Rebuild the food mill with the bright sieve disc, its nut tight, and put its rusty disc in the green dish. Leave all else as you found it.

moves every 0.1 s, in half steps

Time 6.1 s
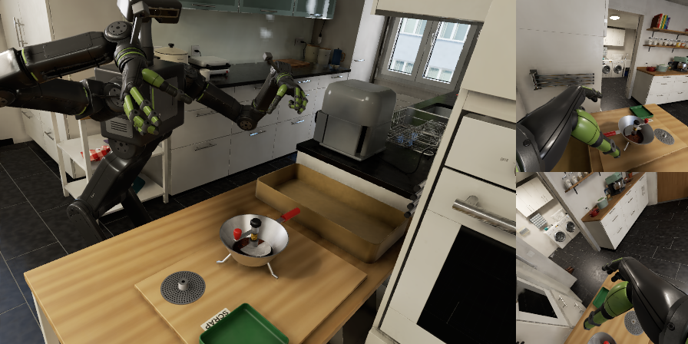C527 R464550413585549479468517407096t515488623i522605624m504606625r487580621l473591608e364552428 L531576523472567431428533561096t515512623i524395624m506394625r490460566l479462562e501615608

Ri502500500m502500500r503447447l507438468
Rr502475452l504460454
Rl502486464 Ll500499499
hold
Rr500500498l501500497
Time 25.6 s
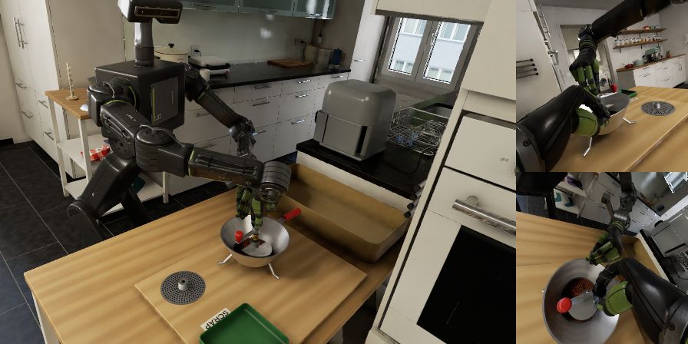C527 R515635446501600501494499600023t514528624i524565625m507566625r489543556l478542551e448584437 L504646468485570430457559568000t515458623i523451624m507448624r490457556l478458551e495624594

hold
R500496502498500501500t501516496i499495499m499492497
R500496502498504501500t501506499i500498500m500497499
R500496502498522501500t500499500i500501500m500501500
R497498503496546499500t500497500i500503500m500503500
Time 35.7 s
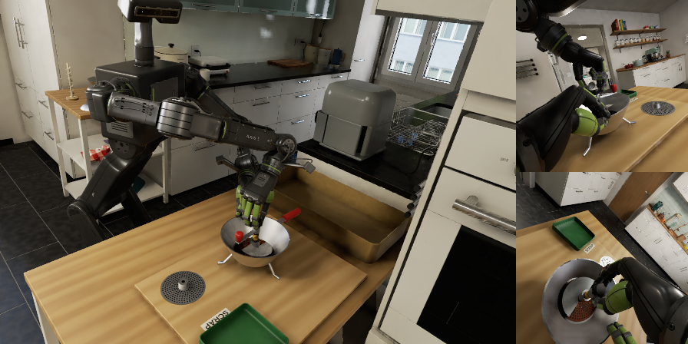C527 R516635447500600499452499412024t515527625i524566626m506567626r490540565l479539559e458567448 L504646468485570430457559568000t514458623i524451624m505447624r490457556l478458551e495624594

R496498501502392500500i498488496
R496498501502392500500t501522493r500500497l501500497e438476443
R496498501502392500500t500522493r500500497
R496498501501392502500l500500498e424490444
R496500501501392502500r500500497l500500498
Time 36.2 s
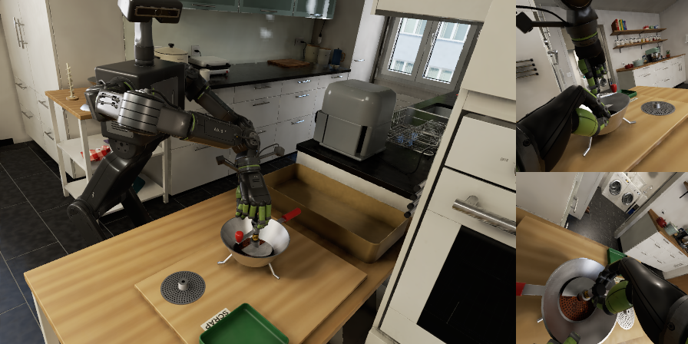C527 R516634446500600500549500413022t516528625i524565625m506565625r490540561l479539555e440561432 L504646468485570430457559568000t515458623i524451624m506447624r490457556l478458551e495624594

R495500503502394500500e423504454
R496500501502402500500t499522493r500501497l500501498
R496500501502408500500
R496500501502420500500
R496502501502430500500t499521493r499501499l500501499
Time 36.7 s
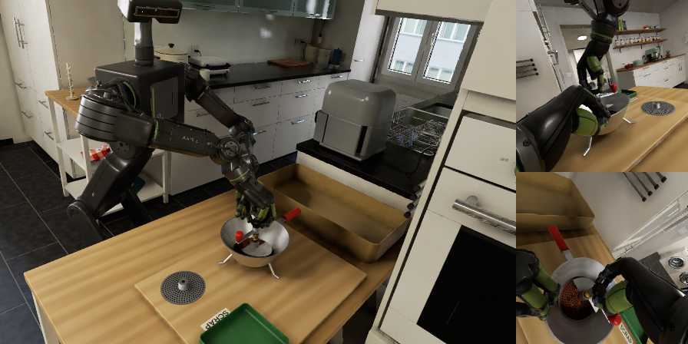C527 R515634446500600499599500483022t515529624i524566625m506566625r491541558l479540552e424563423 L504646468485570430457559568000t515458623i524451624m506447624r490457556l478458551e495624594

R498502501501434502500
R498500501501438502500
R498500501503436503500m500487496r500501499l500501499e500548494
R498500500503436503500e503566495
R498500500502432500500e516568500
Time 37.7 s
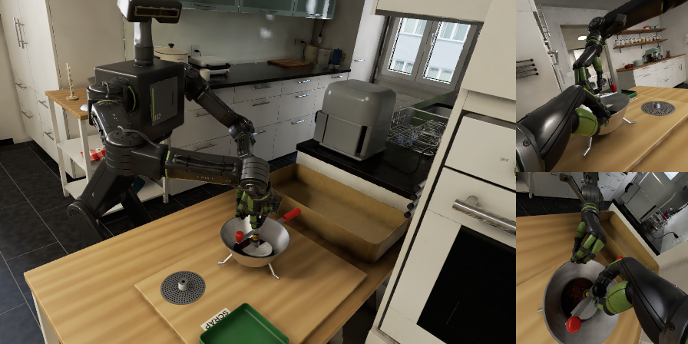C527 R515634446500600499531500595022t514528624i524565625m506566626r490542556l478542551e438583429 L504646468485570430457559568000t515458623i524451624m506447624r490457556l478458551e495624594

R500496500500426500500
R500496500500454502500
hold
R498496501498496501500
hold
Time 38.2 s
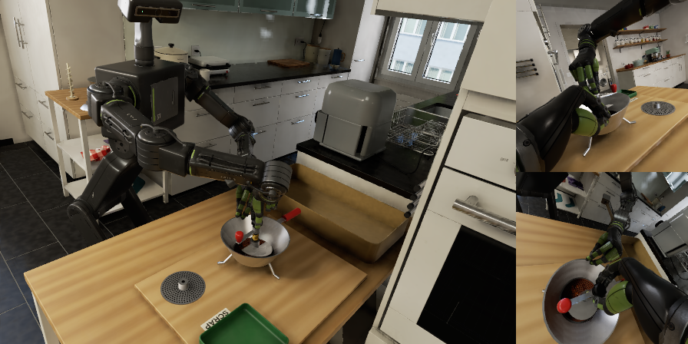C527 R515634446500600500494500600022t514528624i524565625m506566626r490542556l478542551e449584438 L504646468485570430457559568000t515458623i524451624m506447624r490457556l478458551e495624594

Ri499490497m500489495r500501499
R500496502498500500500t500510497i499495499m500494498
Rt500499500i500501500m500500501r500499500
R500496502498514500500t500497500i500502500m500502500r500499500
R498498501498536500500t500496500i500504500m500504500
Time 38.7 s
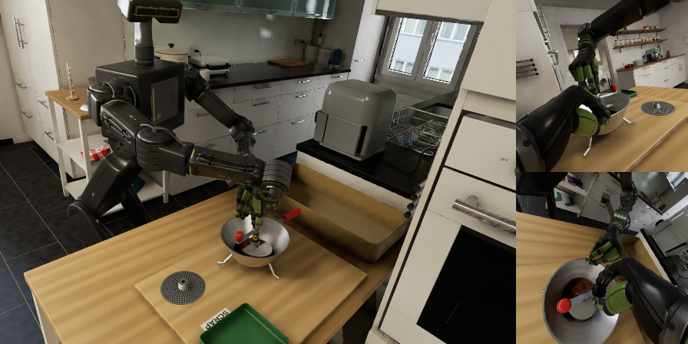C527 R516634446500600499497501600026t514526625i524567625m506568626r490542556l478542551e448583437 L504646468485570430457559568000t515458623i524451624m506447624r490457556l478458551e495624594

R498500501498564500500t500493500i500507500m500507499r500499502l500499502e438500451
R497500503498590500500i499508500m500506499r500499506l500499503
R497498505500600498500t501497500r500499505l501497504
R497498505501598496500i500501500m501500500l501498505e422482458
R499498506499590498500r500500502l500500503
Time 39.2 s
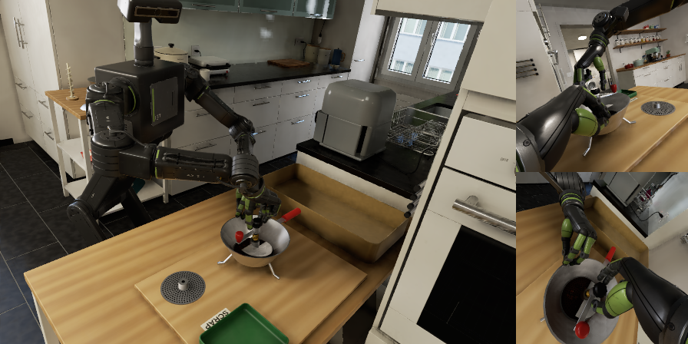C527 R515635445500600499568501573040t515520624i523575625m506575625r490541561l479539555e427581423 L504646468485570430457559568000t515458623i524451624m506447624r490457556l478458551e495624594

R499496506500580498500i500498500r500500502l500500503e459468481
R501496504500574498500l500500503
R500498502500572498500r500500502
R497500503500570500500r500500502
R499496504500570500500r500500502e509476504
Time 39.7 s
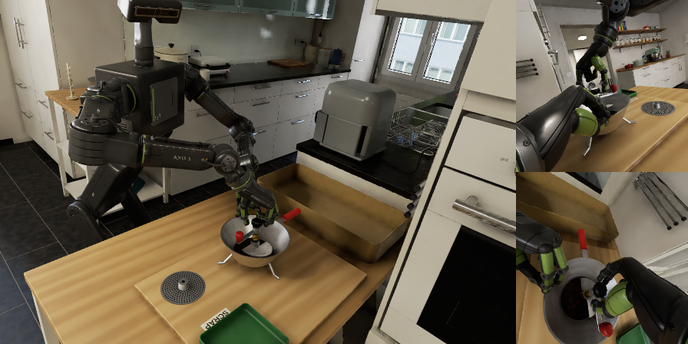C527 R515635446500600499599500513038t515520624i524573625m507573625r490541564l478539559e420575420 L504646468485570430457559568000t515458623i524451624m506447624r490457556l478458551e495624594

R499496504498574500500r500500502
R501496502498582500500
R501496502498590500500
R502496500499600498500
R501498502499606498500e577494538
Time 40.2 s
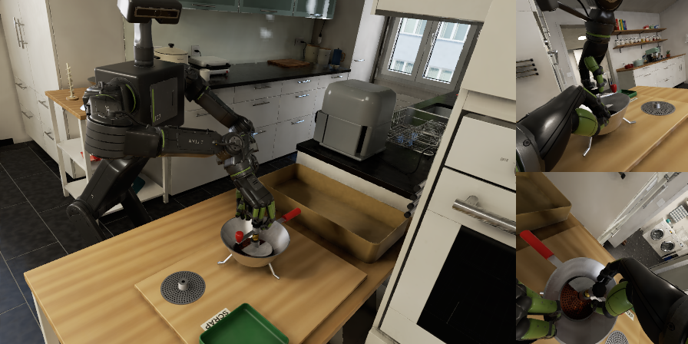C527 R515634446500600500579500439038t515520624i524573625m507573625r490541566l478539559e429572424 L504646468485570430457559568000t515458623i524451624m506447624r490457556l478458551e495624594

R501498502498608500500
R501496502498610501500
R499498504498610501500
R499498504498612500500e576512565
R497500503500610500500e575486572
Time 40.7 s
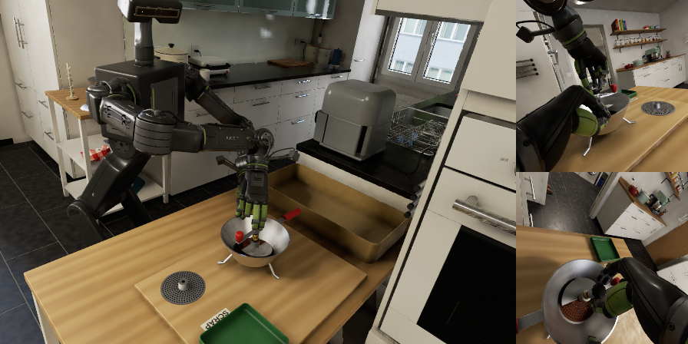C527 R516634446501600499491499400038t515520624i524573625m507573625r490541566l478539559e450574438 L504646468485570430457559568000t515458623i524451624m506447624r490457556l478458551e495624594

R497500503500608502500e569470579
R500494502498594500500e553480569
R501492502499570498500
R500498502500540500500
R498500501500516500500
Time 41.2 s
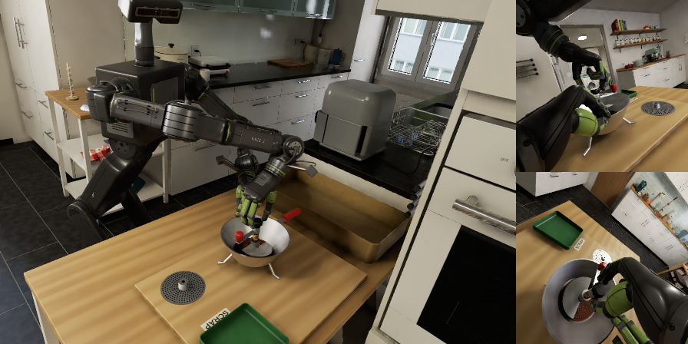C527 R516634447500600500426500433038t515520624i524573625m507573625r490541566l478539559e462571453 L504646468485570430457559568000t515458623i524451624m506447624r490457556l478458551e495624594

hold
hold
Rt500502500i500497500m500497500 Lt507471485
R497498503500496500500t500512500i500488500m500488500
R497498503500478500500i500488500m500488500e497486495
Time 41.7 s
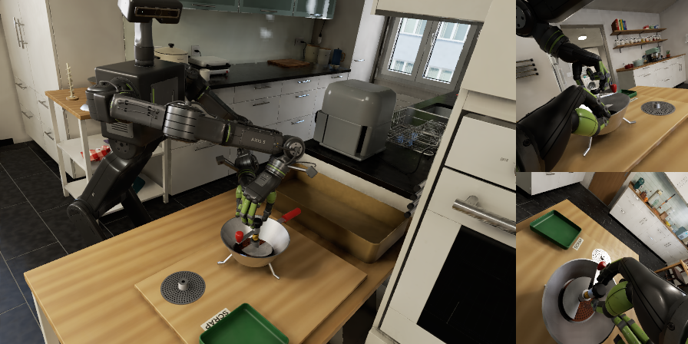C527 R516634447500600499426500433032t515523625i524570626m507570626r490541566l478539559e462571453 L504646468485570430457559568000t515458623i524450624m506447624r490457556l478458551e495624594

R498498501502454500500t500503500i500497500m500498500
R500498502502424500500t500504498i499500499m499499498r500500499
R498498501502402500500t501512495i499496497m499496496r500500497l501500497
R496498501502392500500t501519494i499492497m499492496e446468445
R496496501500392500500r500500497
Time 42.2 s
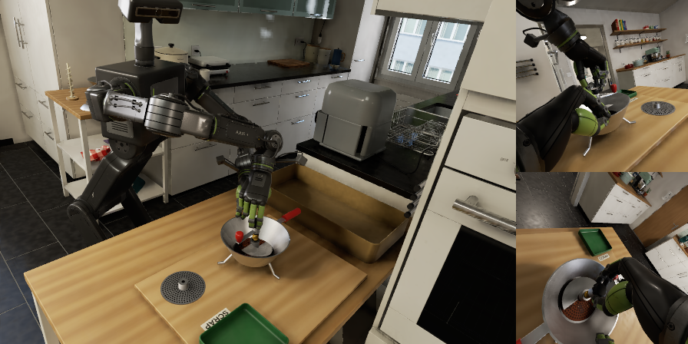C527 R516635447500600500489500401023t517528624i524566625m506567624r490541564l479539557e452564442 L505646468484570430457559568000t516458623i524451624m506447624r490457556l478458551e495624594

R496496501500394500500t499519495i499491498m500491498r500500497l501500497
R496496501502392500500e422490441
R496498501502392500500i499490498m500490497r500500497
R496498501502392500500t498518494r500500497l500500498
R496498501502400500500e429508461
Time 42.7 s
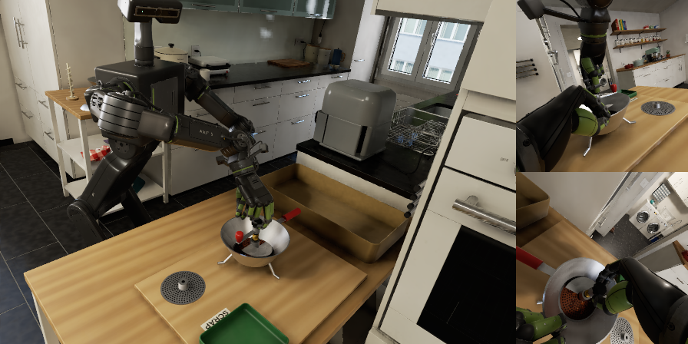C527 R515634447500600500578500437023t517529624i524566625m506567625r491540560l479539554e432562427 L504646468485570430457559568000t516458623i524451624m506447624r490457556l478458551e495624594

R498500501502408500500t498517494i498490497r499501497l500501498e448498477
R498500501502418500500
R496500501502428500500
R496500499502436500500r500501499l500501499
R498500500501438502500
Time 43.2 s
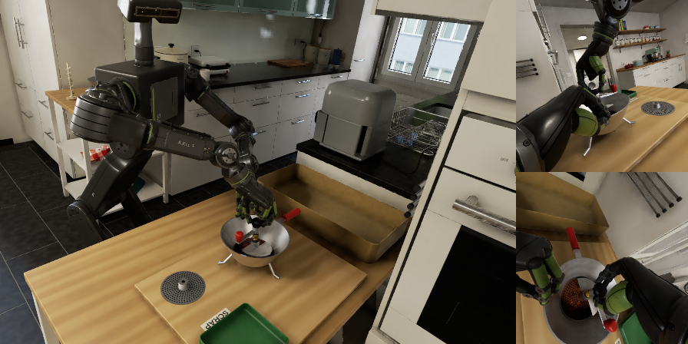C527 R515634446500600499600500506022t514529624i524566625m506567625r490541557l479540552e422563422 L504646468485570430457559568000t516458623i524451624m506447624r490457556l478458551e495624594

R500500500501438502500e500544494
R500498500502436500500r500501499l500501499e508566494
R498498500502434500500e511566499
R500498500502424500500e531566510 Le499502498
R500498502502412500500
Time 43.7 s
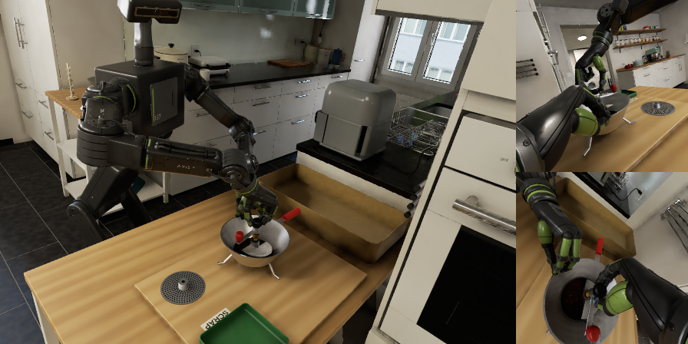C527 R515634446500600499578501563023t514528624i523565625m506567625r490542556l478542551e424578422 L504646468485570430457559568000t516457623i524450625m506447624r490457556l478458551e495624594

R500498500502404500500 Lt505472485i497508497
R502498500500396502500
R502496500500402500500
R501496502500422500500
R500496502500448502500
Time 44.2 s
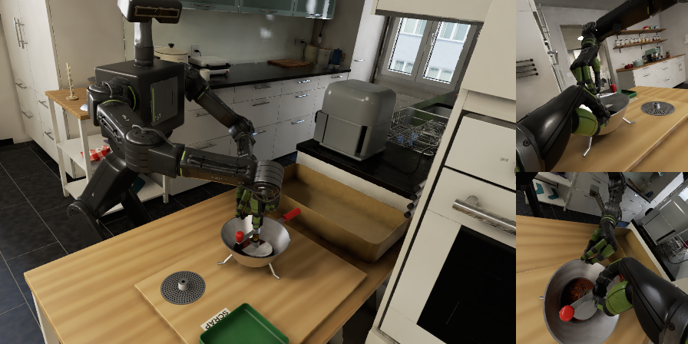C527 R515634446500600500505500600023t515528624i523565625m506566625r490542556l478542551e445583434 L504646468484570430457559568000t515457623i523451625m506447624r490457556l478458551e495624594

R500494502500476502500
hold
hold
R499494504498500500500t500515495i499494498m500492497
R499494504498504500500t500506499i500498500m500497499
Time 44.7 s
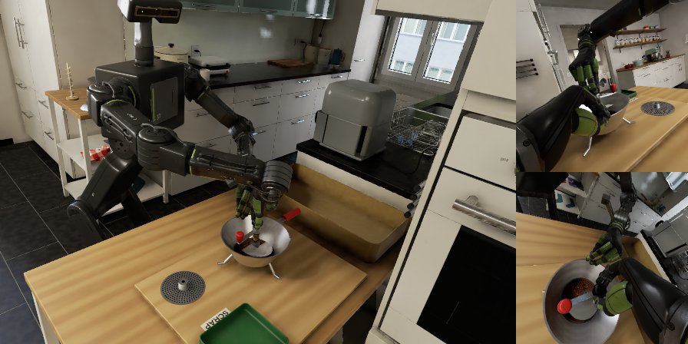C527 R516634446500600500494500600023t514528624i523565625m506566625r490542556l478542551e449583438 L504646468484570430457559568000t515457623i523451625m506447624r490457556l478458551e495624594

R499496504498522500500t500499500i500501500m500501500
R499498504498546500500t500497500i500503500m500503500
R497498503498576500500t500496500i500505500m500505500e427496445
R495498503498596500500t501495500i500507500m500506500r500498503l500499501
R495498503499600498500i500506500m500504500r500498506l501498505
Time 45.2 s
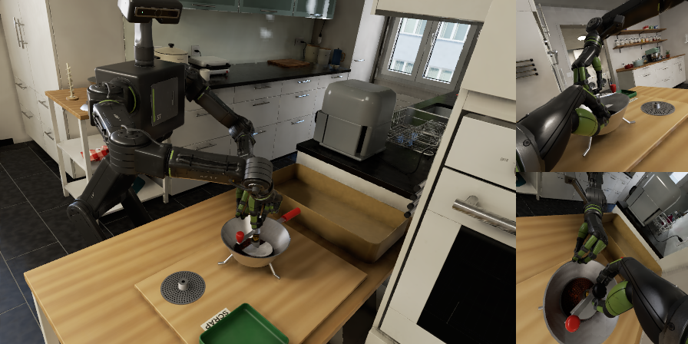C527 R516634446499600499544501590033t514523624i524570625m506571625r490542556l478542551e434582427 L504646468484570430457559568000t515457623i523450625m506447624r490457556l478458551e495625594

R499498504499594498500i500503500r500499505l500498504e428480465
R499498504500586498500r500500503l501499506
R499498506500580498500r500500502l500499504e462470486 Le499500496
R499498506500574500500r500500502l501499504
R499496504500572500500r500500502l500500502
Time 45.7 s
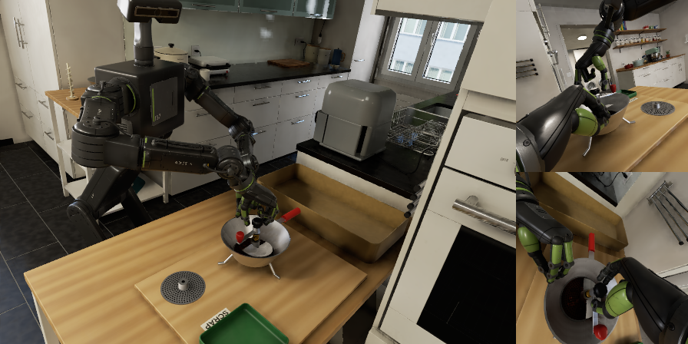C527 R515634446500600499594501533038t515521624i524573625m506573625r490540563l479539558e421576421 L504646468484570430457559568000t515457623i523450625m506447624r490457556l478458551e495624594

R500498502498572500500r500500502e501472502
R500498502498570500500r500500502l500500501 Le502496499
R500496502498576500500r500500502
R501496502499586498500
R501500502499594498500
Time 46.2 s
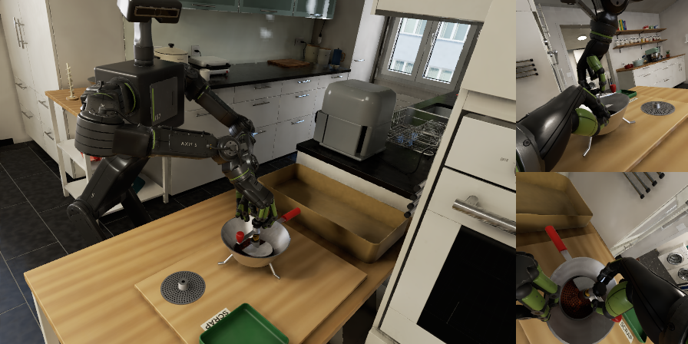C527 R515634446500600499594500465038t515521624i524573625m506573625r490540565l479539560e424571422 L504646468485570430457559568000t515457623i523450625m506447624r490457556l478458551e495624594

R501496502499602498500
R501496502498608500500
R501496502498610500500e588500553
R499498504498610500500
R499496504498610500500
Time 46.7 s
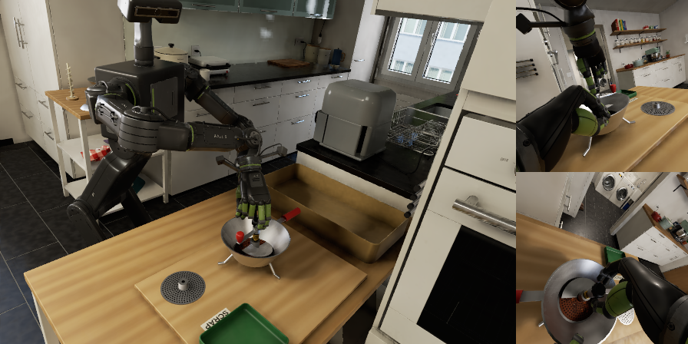C527 R516634446501600499523499403038t515521624i524573625m506573625r490540566l479539560e444572433 L504646468484570430457559568000t515457623i523450625m506447624r490457556l478458551e495624594

R499500504500610502500e575504569
R497500503500610502500e570478575
R499496504498604500500e563470578
R501494502498584500500e548490564
R501496502498560500500
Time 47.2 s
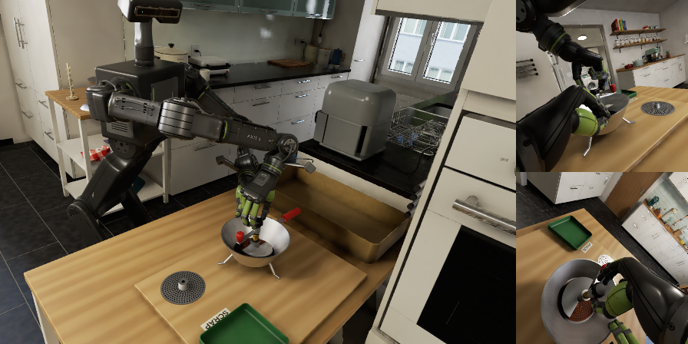C527 R516634447500600499435499424038t515521624i524573625m506573625r490540566l479539560e461569451 L504646468484570430457559568000t515457623i523450625m506447624r490457556l478458551e495624594

R498498501500532500500
hold
hold
hold
Rt500506500i500494500m500493500
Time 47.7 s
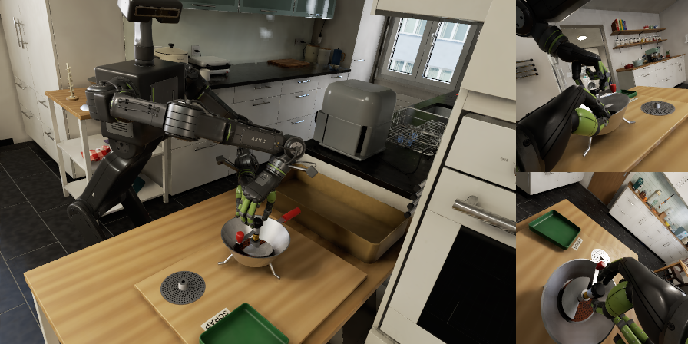C527 R516634447500600499425499434037t515521624i524573625m506573625r490540566l479539560e462570453 L504646468485570430457559568000t515457623i523450625m506447624r490457556l478458551e495624594

R500498502500496500500t500511500i500489500m500488500
R500498502500476500500t500511500i500489500m500488500
R498498501500452500500t500499500i500501500m500500499e483478479
R498498501502426500500t501506498i499499499m500498498r500500499l500500498
R498500501502404500500t501515495i499495498m500495496r500500497l501500497
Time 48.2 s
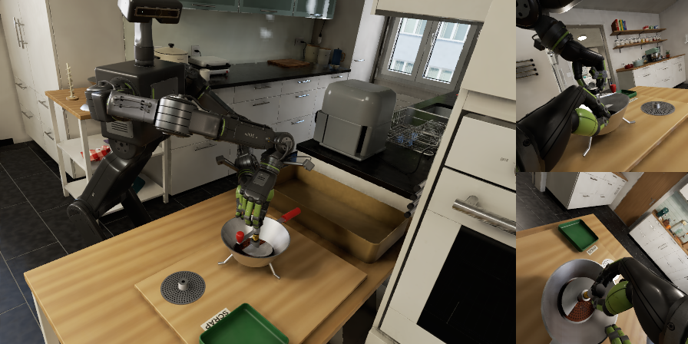C527 R516634447500600500459500409026t516526624i524568625m506567625r490540565l478539559e458566448 L504646468484570430457559568000t515457623i523450625m506447624r490457556l478458551e495624594

R496500501502392500500t501520494i499492498m500492497e442468442 Li497509496m498521486
R496498501502390500500t500518494r500500497l501501497
R496498501502392500500t500519494i499490497m500491497r500500497
R496498501500392500500l501500498e425490444
R496498501500392500500r500500497l500500498
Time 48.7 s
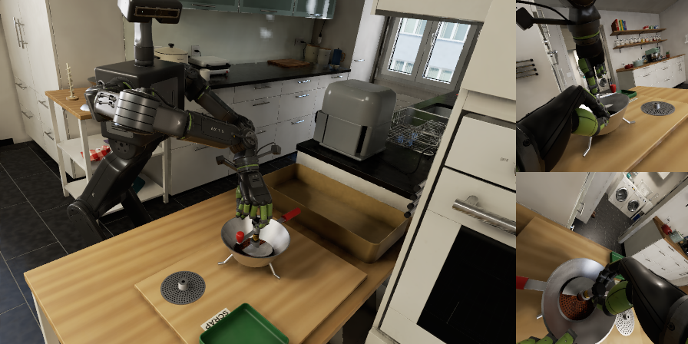C527 R516634447500600499556499417023t517528624i524567625m506566624r491540561l479539555e441560433 L504646468484570430457559568000t515457623i522451625m506447624r490457556l478458551e495624594

R498500501502394500500t499519494l500500498e422506451
R498500501502402500500
R497500503502408500500r499501497l500501498
R497500503503416503500e459506481
R498500501503428503500
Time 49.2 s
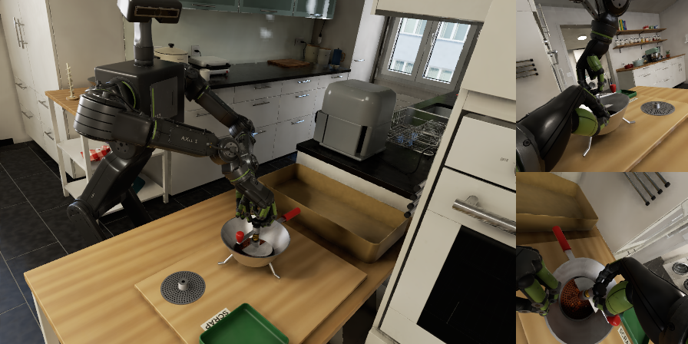C527 R515634446500600499599500489023t515529623i524566625m506567625r490541557l479540552e424562423 L504646468484570430457559568000t515457623i522451625m506447624r490457556l478458551e495624594

R498500501502434500500
R498500501502438500500t501518495m500489497r500502499l500501499
R498500501502438500500e498554491
R500500502501434502500e505566495 Lt504472485i499508496m498521485
R498500501501432502500e518564501
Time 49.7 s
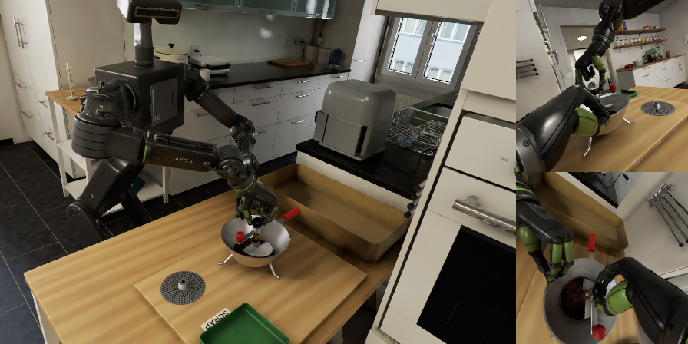C527 R516634446500600499588500547023t514528624i524565625m506567625r490543556l478542551e422572421 L504646468485570430457559568000t515457623i523450625m506447624r490457556l478458551e496624594

R500498502502424500500e532562512
R500500500502412500500
R500500502502402500500
R500498502500396502500t502520494i498492498m500491497
R500498502500404502500
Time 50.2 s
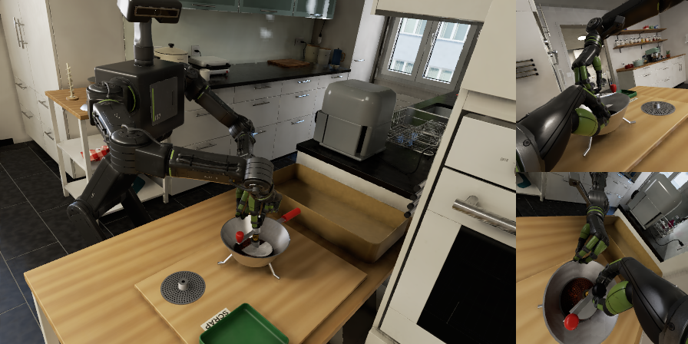C527 R516634446500600499523500597023t515528624i524565625m506566625r490543556l478542551e437582429 L504646468485570430457559568000t515457623i524451624m506447624r490457556l478458551e495624594

R500498502500424502500
R500496502500452502500
R500496502500478500500
hold
hold
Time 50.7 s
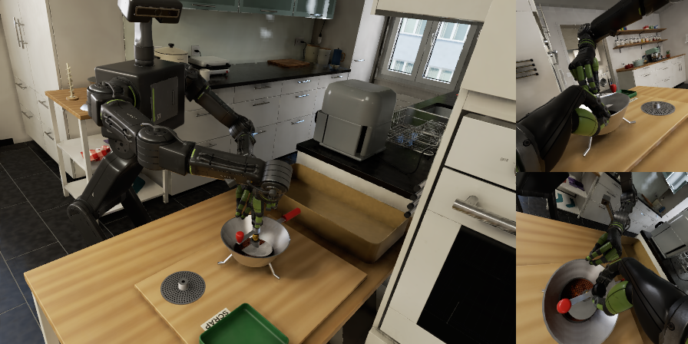C527 R516634446500600501493499600023t516528624i524566625m507566625r490543556l478542551e449583438 L504646468485570430457559568000t515457623i524451624m506447624r490457556l478458551e495624594

Rt500515496i499494499m499493498
R500496502498504501500t500505499i500498500m500498500
R499496504498524501500t500499500i500501500m500501500
R497500503498548500500t500497500i500503500m501503500e451496459
R497500503498576500500t500496500i500505500m500505500
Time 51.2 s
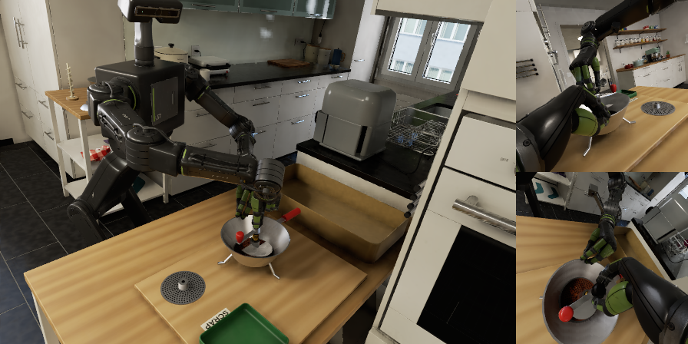C527 R516634446500600499518501598028t515525624i524568625m507569625r490543556l478542551e444582433 L504646468485570430457559568000t516457623i524451624m506447624r490457556l478458551e495624594

R497500503498596500500t500494500i500507500m500506500r500498504l500500503
R497498503499600498500t500495500i500504500r500499503l500499503
R497498503499594498500t500497500m500502500r500498507l501498506e427474463
R499498504499586498500l500499504
R499498504500578498500r500500504
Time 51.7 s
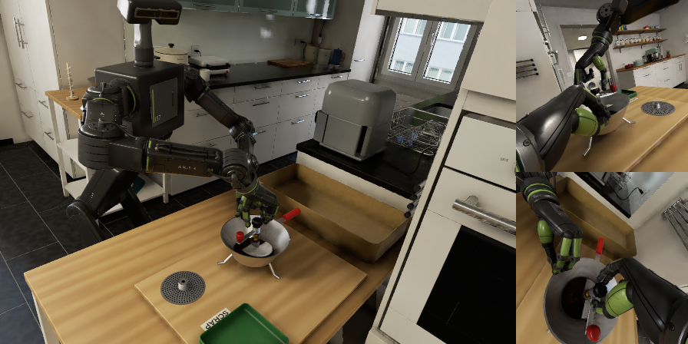C527 R515634446499600499586501551038t515520624i524573625m507574625r490540563l478540557e424578422 L504646468485570430457559568000t516457623i524450624m506447624r490457556l478458551e496624595

R499496504500572498500r500500502l500500502
R499498504500572498500r500500502e490470498
R499498504500570500500
R500496502498570500500r500500502l501500501
R500500502498576500500e524486510
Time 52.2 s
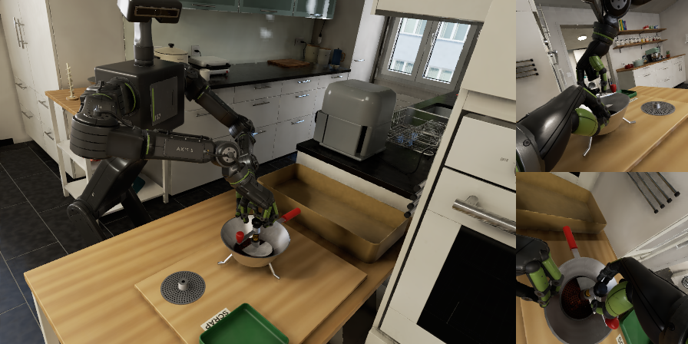C527 R515634446499600499599500488038t515520624i524573625m507574625r490541566l479540559e421572421 L504646468485570430457559568000t516457623i524451624m506447624r490457556l478458551e495624594

R501496502499586498500 Lt503472486i497507497
R501496502499596498500l500499501
R501496502498604500500
R501496502498608500500e584496544
R501496502498610500500
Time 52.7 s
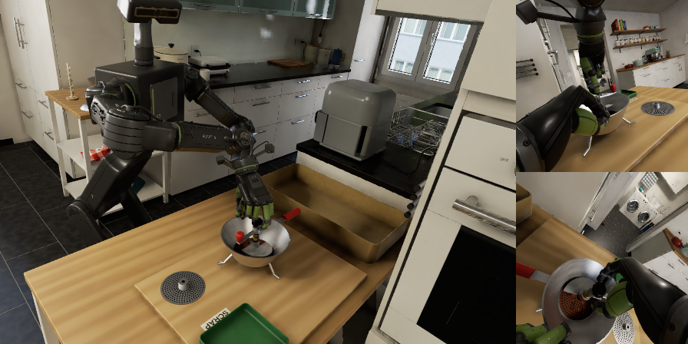C527 R516634446501600500551499414038t515520624i524573625m507574625r490541566l478539560e436570428 L504646468484570430457559568000t515457623i523450624m506447624r490457556l478458551e496624594

R501498502498610500500e586508559
R499500504498610500500
R499498504498610500500e572510566
R499500504500608502500e572490576
R499498504500602500500e563478576
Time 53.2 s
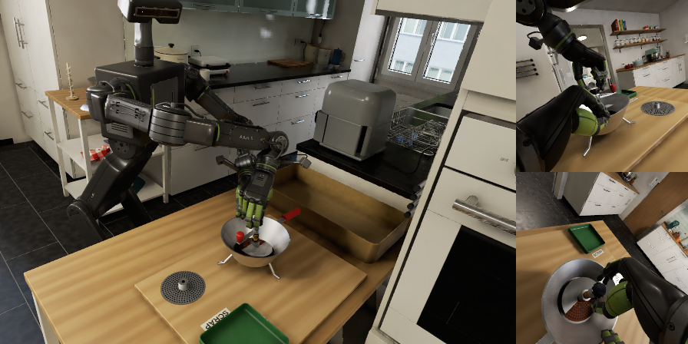C527 R516634447500600499455499411038t515520624i524573625m507574625r490541566l478539560e456571444 L504646468484570430457559568000t515457623i523450624m506447624r490457556l478458551e495624594

R500494502498586500500e546488563
R500494502498560500500e530500545
R498498501500530500500
R498498501
hold
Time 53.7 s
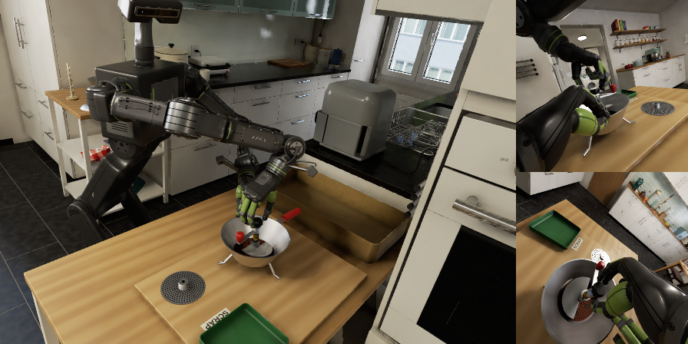C527 R516634447500600499425499434038t515520624i524573625m507574625r490541566l478539560e462569454 L504646468485570430457559568000t515457623i523450624m506447624r490457556l478458551e495624594

hold
R500500502t500507500i500493500m500493500
R500500502500496498500t500512500i500488500m500488500
R500498502500478500500t500512500i500488500m500488500
R498498501500454500500t500501499i500500499m500500499
R498498501502424500500t501507497i499498498m499498497r500500498l501501498e468468463
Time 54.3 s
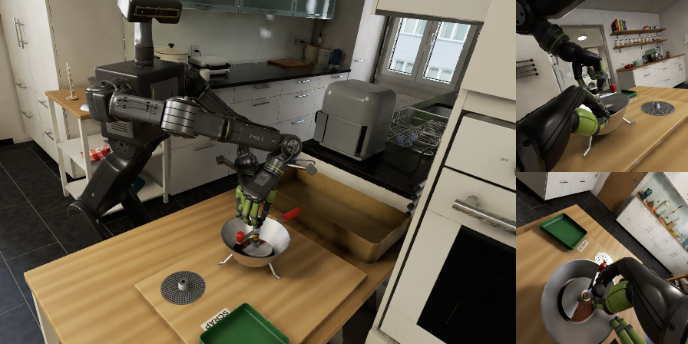C527 R516634447500600499437499422025t515526625i525566626m507567627r490541566l478539560e460568451 L504646468485570430457559568000t515457623i523450624m506447624r490457556l478458551e495624594

R498498501502402500500t501516495i498495497m499494496r500500497
R498498501500394500500t501519494i498492497m500492496l501500497
R496498501502392500500t500519494i499490497m500491497r500500497l501500497e438472443
R496498501501392502500i499490498r500500497
R496498501501390502500r500500497l500500498
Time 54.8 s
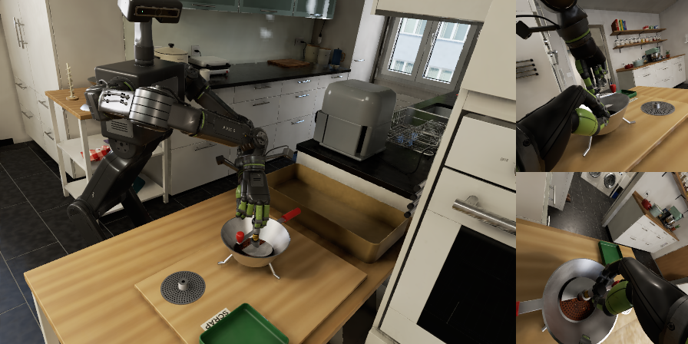C527 R516634447500600500529500404023t516528624i524566625m506567624r490541562l479539556e445560437 L504646468485570430457559568000t515457623i523450624m506447624r490457556l478458551e495624594

R496498501502392500500m500491497r500500497l500500498e419498444 Lt502472485
R496498501502394500500t499518495l500500498
R496500501502400500500r500501497l500501498
R498500501502408500500e445508472
R498500501502418500500
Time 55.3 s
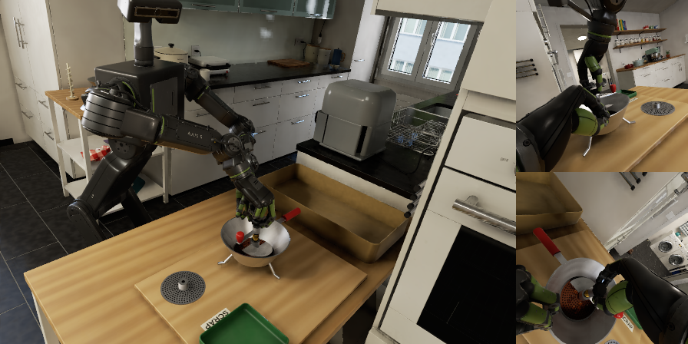C527 R516634446500600499595500468023t515529624i524566625m506567625r490541558l479540553e426561425 L504646468485570430457559568000t515457623i523450624m506447624r490457556l478458551e495624594

R498500501502430500500r499501498l500501498
R498500501501436502500
R498500501501438502500
R500500502504438501500e494550490
R500500500504436501500r500501499l500501500e500568492
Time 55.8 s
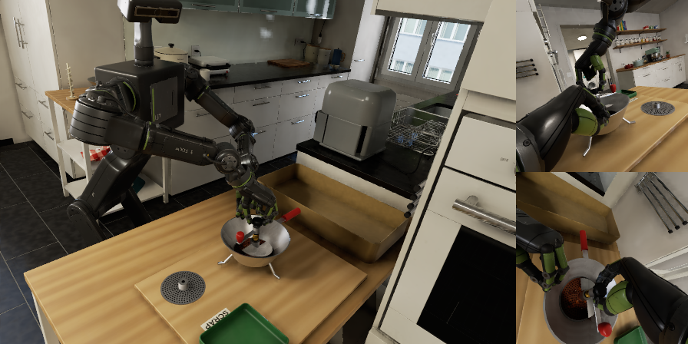C527 R516634446500600499596500528023t513529624i524565625m506567625r490542556l478541551e422566422 L504646468485570430457559568000t515457623i523450624m506447624r490457556l478458551e495624594

R500500500502434500500e515572498
R500500502500424500500e533572508 Le499492498
R500500500500414502500
R500500502500404502500
R501498502502396500500
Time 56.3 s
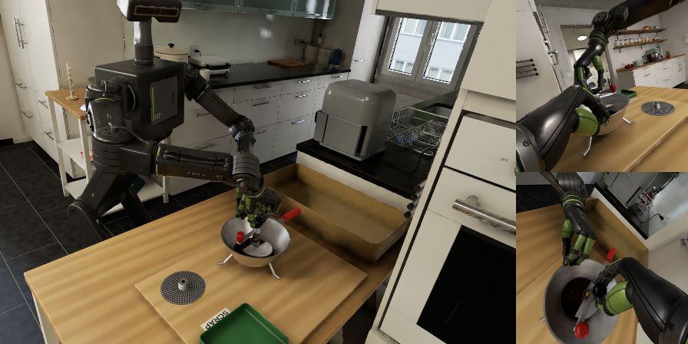C527 R515634446500600499552501585023t513528624i524565625m506567625r490543556l478542551e432581425 L504646468485570430457559568000t515457623i523450625m506447624r490457556l478458551e495623594

R502498500502402500500t503518494
R500496502500422500500
R500496502498448500500
R500496502498476501500
R500496502498494501500
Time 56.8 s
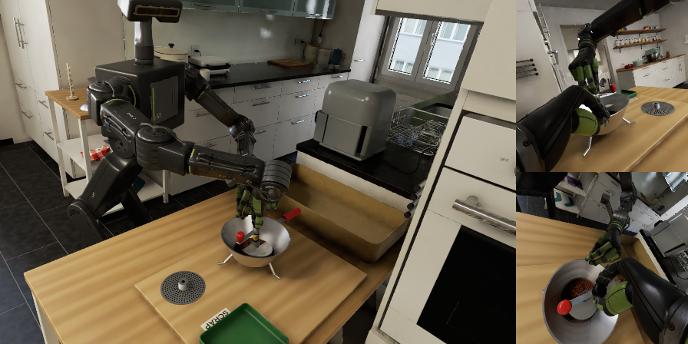C527 R516634446500600500494500600023t514528624i524565625m506567625r490543556l478542551e449583438 L504646468484570430457559568000t515457623i523450625m506447624r490457556l478458551e495623594

hold
hold
R499494504
R499490504
R500488502
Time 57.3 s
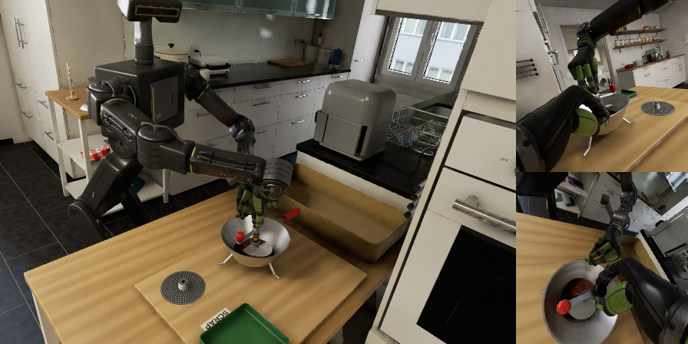C527 R516633446500600500494500600023t514528624i524565625m506567625r490543556l478542551e449582438 L504646468485570430457559568000t515457623i523450625m506447624r490457556l478458551e495623594

R500486502
R498488501
R497492503
hold
Li499507498m498522485
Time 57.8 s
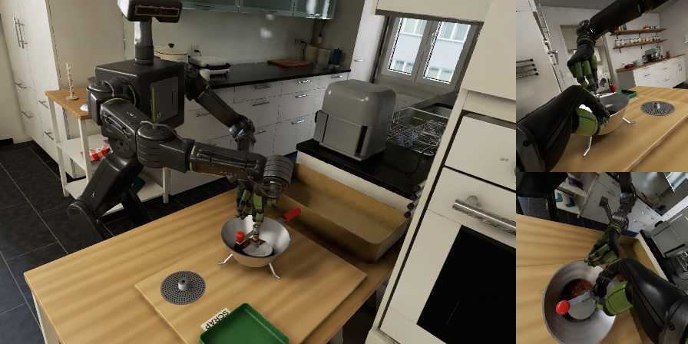C527 R516631446500600500494500600023t514528624i524565625m506567625r490543556l478542551e449581437 L504646468485570430457559568000t515457623i523450625m506447624r490457556l478458551e495623594

hold
R498488501500502500500 Lt501484493i499504498m499513492
R493468502500508500500 L501502502t500498499i499500499m500501499
R484462500498522500500 L501500502t500502500i499497500m500498500
R469478498498544500500e425492444 L500498502t500504500i500495500m500496500
